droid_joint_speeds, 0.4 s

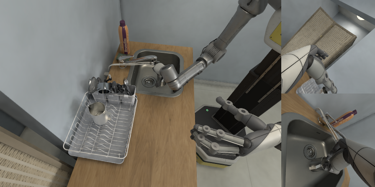R joints 1 10 -4 90 -33 -112 81, 373 -451 182, -39 -7 -92, -3 -100 9, 5, tips 16 35 134, 17 66 136, 7 47 80, -11 44 72. L joints 35 32 -19 109 -136 34 -92, 652 1 654, 22 -97 -8, -97 -21 -9, 104, tips 9 10 133, 25 -112 135, 7 -113 135, -11 -113 131. Torso joints 894. Camera 890 48 994, -33 -46 -82, -81 58 0

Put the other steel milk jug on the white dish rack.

[-0.02, 0.00, 0.01, -0.06, 0.01, 0.08, 0.04, 0.95, 0.000, 0.000, 0.000, 0.000, 0.000, 0.000, 0.000, 0.000, 0.000, 0.000, 0.000, 0.000, 0.00, 0.00, 0.00, 0.00, 0.00, 0.00, 0.00, 0.00, 0.000, 0.000, 0.000, 0.000, 0.000, 0.000, 0.000, 0.000, 0.000, 0.000, 0.000, 0.000, 0.000]
